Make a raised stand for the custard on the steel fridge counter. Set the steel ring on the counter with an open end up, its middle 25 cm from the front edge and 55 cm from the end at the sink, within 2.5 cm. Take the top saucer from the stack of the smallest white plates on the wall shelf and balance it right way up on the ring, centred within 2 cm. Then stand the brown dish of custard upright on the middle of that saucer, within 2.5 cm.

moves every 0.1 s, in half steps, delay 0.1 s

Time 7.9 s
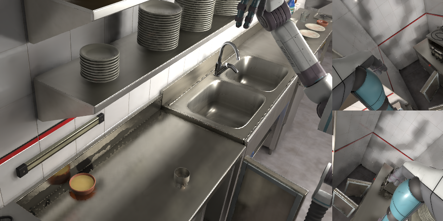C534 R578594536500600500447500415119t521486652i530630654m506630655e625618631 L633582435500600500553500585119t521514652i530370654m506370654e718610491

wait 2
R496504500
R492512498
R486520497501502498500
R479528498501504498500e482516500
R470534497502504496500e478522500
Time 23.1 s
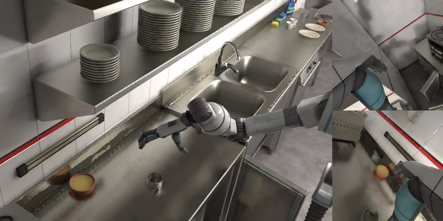C534 R522755559490599500401490495119t521460633i530656634m506657634e617772628 L633582436500600500553500585119t521514652i530370654m506370654e718610491

R522392473500498509500t500501502i500501500m501500500
R522390473497500510500t500503502i500497502m500498501
R520390474497500510500t500501502i500497503m500498503
R519392476499500511500t500504505i500495505m500496505e454434493
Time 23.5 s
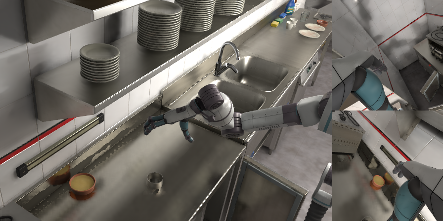C534 R526733553482598499402482495119t521463636i530655635m506655636e609763626 L633582436500600500553500585119t521514652i530370654m506370654e718610491

R518392478499500511500t500503504i500495505m500495505e455424496
R517390479499500511500t500501500i500498501m500499500 Le499502497
R513388482499500511500t500505502i500496501m500498500
R512390484499500511500t500500499i500499501m500498501
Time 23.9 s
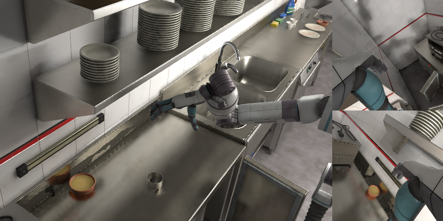C534 R529711548475597499403475495119t521465639i530650640m506651640e600748624 L633582436500600500553500585119t521514652i530370654m506370654e718609491

R509390487499500511500i500498501m500498501
R505388489499500511500t500503501i500496502m500497501
R504386491496500512500t500509505i500492504m500496501
R504392493496498512500i500493503
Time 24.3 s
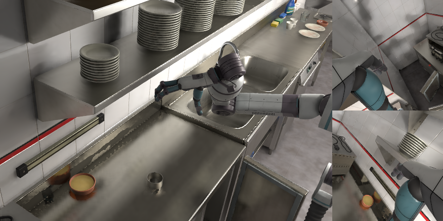C534 R530688545468595499406468495119t521468640i530646641m506648641e592729625 L633582435500600500553500585119t521514652i530370654m506370654e718610491

R500414496497498510500t500506504i500495502
R496438498499500506500t500491495i500507497m500503500e500424527
R495456497498500504500t500490495e506434529 Le500500500
R494456499497500505500e505444522
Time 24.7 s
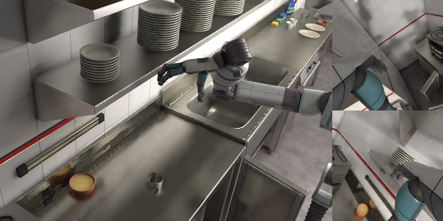C534 R530672545462593499408462496119t522471643i530645642m506648642e590711628 L633582436499600500553500585119t521514652i530370654m506370654e718610490

R494456499497498505500t500498499e501462507
R489448504499500506500e491482482
R482442505499500506500
R477442502499500506500
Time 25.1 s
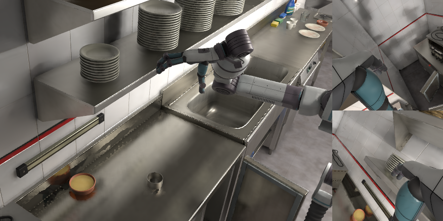C534 R528662545459591498409459496119t521466640i530649641m506649642e590703630 L633582436499600500553500585119t521514652i530370654m506370654e718610490

R464438509499500506500
R446432520501500507500
R429430532500500509500
R417436537
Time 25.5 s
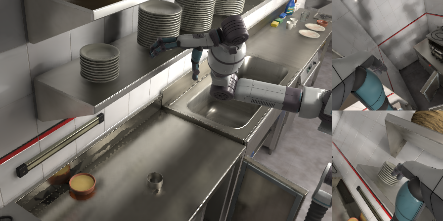C534 R519648548456590498411456495119t521466640i530649641m506649642e586703618 L633582435500600500553500585119t521514652i530370654m506370654e718610490

R417448537499500506500
R424456532499500506500
R447472521
R475486510
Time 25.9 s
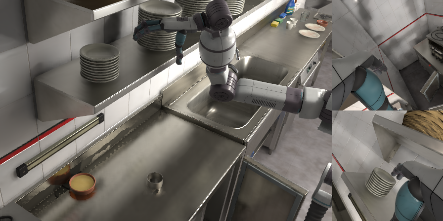C534 R504638554453588497412453495119t521466640i530649641m506649642e584699610 L633582436500600500553500585119t521514652i530370654m506370654e718610490

hold
hold
hold
hold
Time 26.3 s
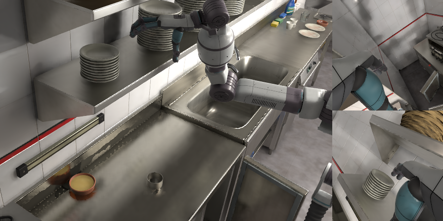C534 R502636555452588498412452496119t521466640i530649641m506649642e583698608 L633582436500600500553500585119t521514652i530370654m506370654e718610491

R470510492
R442518487e496498485
R417526479e495498473
R407528481500500500500e494496463 Le500500500
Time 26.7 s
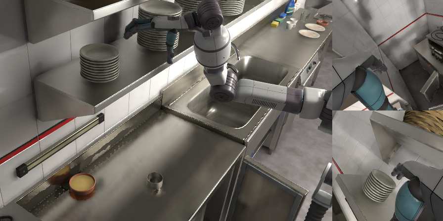C534 R495639553452588498412452496119t521466640i530649641m506649642e583698607 L633582436500600500553500585119t521514652i530370654m506370654e718610491

R398530481500500500500e493494456
R398530485500500500500 Le508492506
R400524491
R402524492
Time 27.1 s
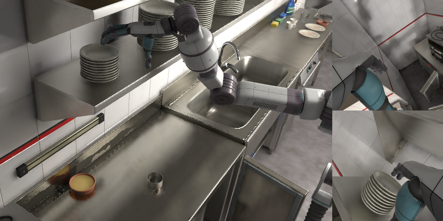C534 R475644550454589498411454495119t521466640i530649641m506649642e582697598 L633582435500600500553500585119t521514652i530370654m506370654e718610490

R411522494
R424522496
R452524498
R478526500
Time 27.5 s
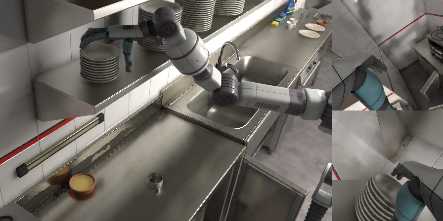C534 R458649549454589498411454495119t521466640i530649641m506649642e581692588 L633582435500600500553500585119t521514652i530370654m506370654e718610491

R495524502
R499522502
R499516502
R500512500
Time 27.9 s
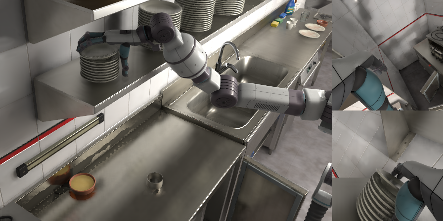C534 R457653549452588498412452495119t521466640i530651640m506651641e581694589 L633582436499600500553500585119t521514652i530370654m506370654e718610491

R501508498m500497501
R503508499i500497502
R507506499m500496502
R513506500i501496502
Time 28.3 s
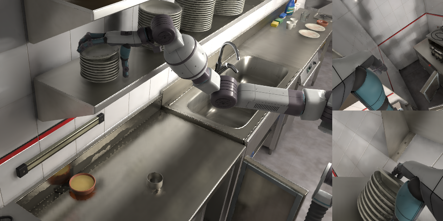C534 R457653549452587498413452496119t521466640i530651639m506652640e581696591 L633582435500600501553500585119t521514652i530370654m506370654e718610491

R518506500i501495502m500495502
R520506501
R521506502
R524504501
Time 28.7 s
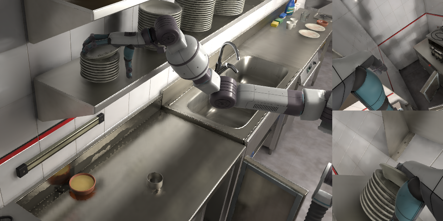C534 R461654549452588498412452496119t521466640i530649640m506649642e581698593 L633582435500600500553500585119t521514652i530370654m506370654e718610491

R527504500i500498502
R528502503e501504521
R521494502e501496512
R513484502e499488497
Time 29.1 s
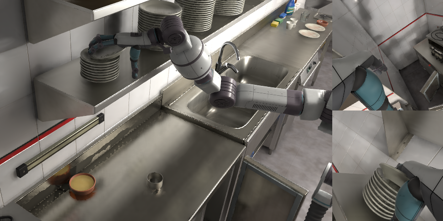C534 R467654549452588498412452496119t522467641i530649641m506649642e582700598 L633582435500600501553500585119t521514652i530370654m506370654e718610491

R507474499e498482486
R505472498t500501500i500496502m500500501
R509474500499500502500t500505503i500495504m500502500
R513480502500500509500t500507504i500494504m500502499
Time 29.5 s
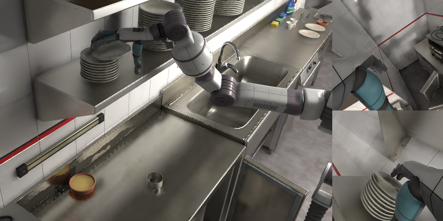C534 R468649549453588497412453495119t522468641i530645643m506648643e581698596 L633582436500600500553500585119t521514652i530370654m506370654e718611490

R514482503499500511500t500508505i500496503
R514484503499500511500t500510506i500495504
R513486500499500511500i500493505
R513488500501500512500t500505503i500490506
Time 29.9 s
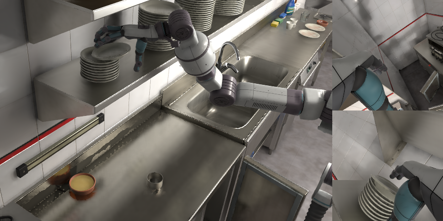C534 R471645550446584497416446496119t521478647i530640648m506649642e582699599 L633582436500600500553500585119t521514652i530370654m506370654e718610490

R512490499499500511500t500504502i500489505
R511490501499500511500t500505503i500489504
R511492501499500511500t500507503i500489502
R510492503499500511500t500509503i500491501
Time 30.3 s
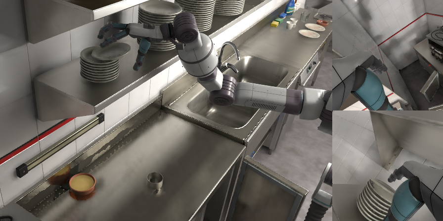C534 R473643549440580497420440496119t521483651i530626654m506649641e582701603 L633582435500600500553500585119t521514652i530370654m506370654e718610490

R511494501499500511500t500510502i500492500
R511492501499500511500t500509501i500492500
R511492501500500509500t500505500i500490499
R512490499500500509500t500499500i500490500
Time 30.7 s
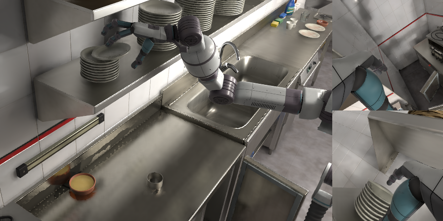C534 R475641550434575497425434496116t521495653i530614655m506649641e584703608 L633582436500600500553500585119t521514652i530370654m506370654e718610490

R512490499499500511500t500498500i500489500
R511490501499500511500t500501500i500489500
R512490504499500511500t500502500i500489500
R512488499499500511500t500504500i500495500
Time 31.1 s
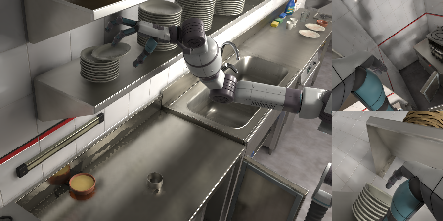C534 R477639550428570497430428497109t521495653i530600655m506649641e585704613 L633582435500600500553500585119t521514652i530370654m506370654e718610490

R507492499t500506500i500495500
R503498499t500509500i500496500
R500500500t500511500
Rt500511500
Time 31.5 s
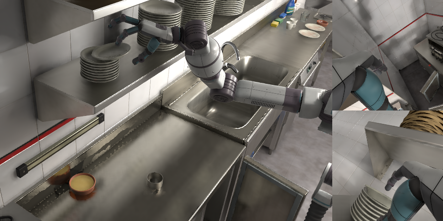C534 R478637550426567497433426497098t521503653i530593655m506649641e585704615 L633582436500600500553500585119t521514652i530370654m506370654e718610490

Rt500511500
Rt500510500
Rt500509500
Rt500509500
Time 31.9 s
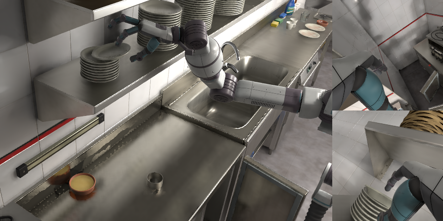C534 R478637550426567497433426497084t521516653i530592655m506649641e585704615 L633582436500600500553500585119t521514652i530370654m506370654e718610490

Rt500499500i500497500m500499501
Rt500495500i501500500
Rt500498500i500501500m500496504
Rm500493506
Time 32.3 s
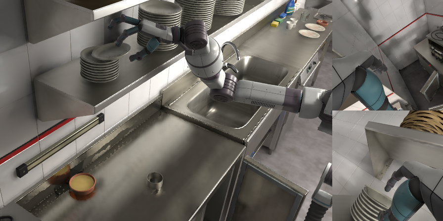C534 R478637550426567497433426497082t521517653i530591655m506649642e585704615 L633582436500600500553500585119t521514652i530370654m506370654e718610490

Rt500505500m500490507
Rt500501500m500489507
Rm500489506
Rt500500499m500489505
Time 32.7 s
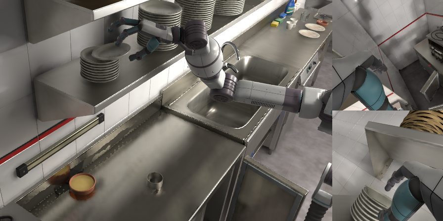C534 R478637550426567497433426497074t521520653i530592655m506637651e585704615 L633582436500600500553500585119t521514652i530370654m506370654e718610490

Rt500501500m500489503
Rm500489501
Rm500489500
Rt500501500m500489500
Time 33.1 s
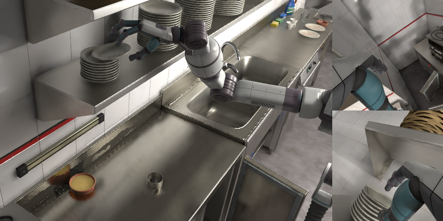C534 R478637550426567497433426497067t521521653i530592655m506623655e585704615 L633582436500600500553500585119t521514652i530370654m506370654e718610490

Rt500501500m500489500
Rt500502500m500489500
Rt500502500m500489500
Rt500502500m500489500
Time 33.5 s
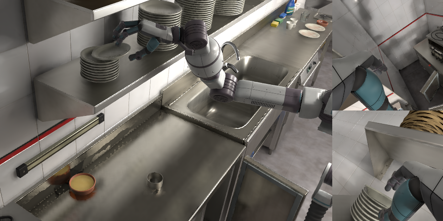C534 R478637550426567497433426497058t521522653i530592655m506609655e585704615 L633582436500600500553500585119t521514652i530370654m506370654e718610490

Rm500489500
Rm500489500
Rt500504500i500497500m500500499
Rt500499500i500499500m500499500
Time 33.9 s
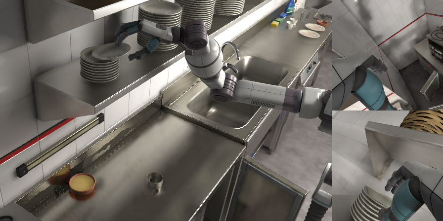C534 R478637550426567497433426497050t521523653i530592655m506595655e585704615 L633582436500600500553500585119t521514652i530370654m506370654e718610490

R501502503t500502500i500496500m500497500
R501504503t500504500i500495500
R501504503m500495500
Rt500504500i500495500m500495500
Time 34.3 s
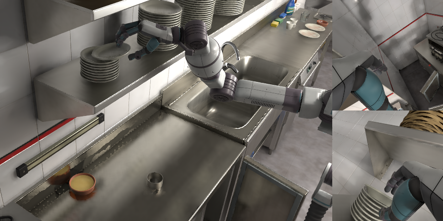C534 R478638550426567496433426497043t521527653i530587655m506593654e585704616 L633582435500600500553500585119t521514652i530370654m506370654e718610490

Rt500504500i500495500m500495500
Rt500504500i500495500m500495500
Rt500504500i500495500m500495500
Rt500505500i500495500m500495500
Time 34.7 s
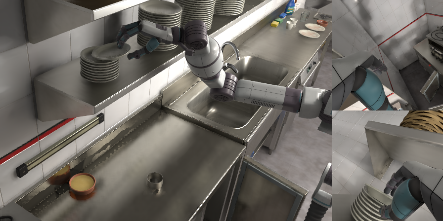C534 R478638550426567496433426497033t522531653i529581655m506587655e586704617 L633582435500600500553500585119t521514652i530370654m506370654e718610490

Rt500505500i500495500m500495500
Rt500505500i500495500m500495500
Rt500505500i500495500m500495500
Rt500505500i500495500m500495500
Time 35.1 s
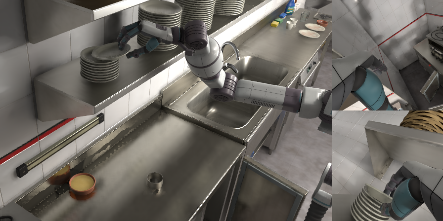C534 R478638550426567497433426497021t522537653i529575655m506580655e586704617 L633582436500600500553500585119t521514652i530370654m506370654e718610490

Rt499505500i500494500m500495500
Rt499505500i500494500m500495500
Rt500505500i500494500m500495500
Rt500505500i500495500m500495500
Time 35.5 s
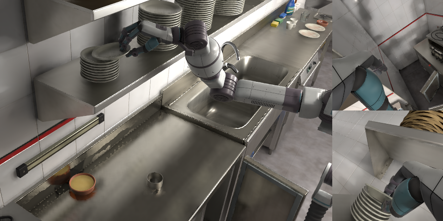C534 R478638550426567497433426497008t521543654i529568655m506574655e586704617 L633582435500600500553500585119t521514652i530370654m506370654e718610490

Rt500500499m500495500
Rt500500499i500498499m500495500
Rm500495500
Rt501510498i500493498m500498499
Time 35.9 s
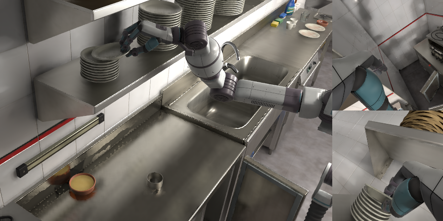C534 R478638550426567496433426497004t521542653i529566655m506568655e586704617 L633582436500600500553500585119t521514652i530370654m506370654e718610490

Rt502520494i500487496m500497497
Rt503529489i499482492m500494495
R502496501499500502500i499482492m500492496
R504488502500500504500i499481492
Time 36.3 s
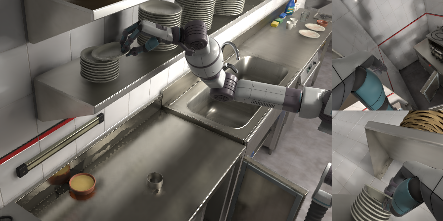C534 R478638550426567496433426497000t521545653i529564655m506568654e586704617 L633582435500600500553500585119t521514652i530370654m506370654e718610490

R513480502501500507500
R521476502501500507500
R538474501499500511500m501491496
R552476503498500513500e516486553
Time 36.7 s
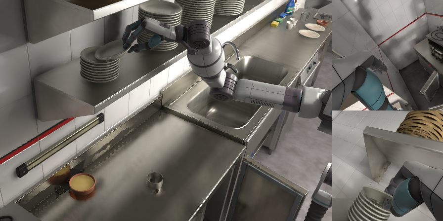C534 R481634550423563496437423497000t521546653i529564655m506568654e586704618 L633582436500600500553500585119t521514652i530370654m506370654e718610490

R571482506499500515500
R582490509500500513500
R592500503498500513500
R593506497499500511500e563414611
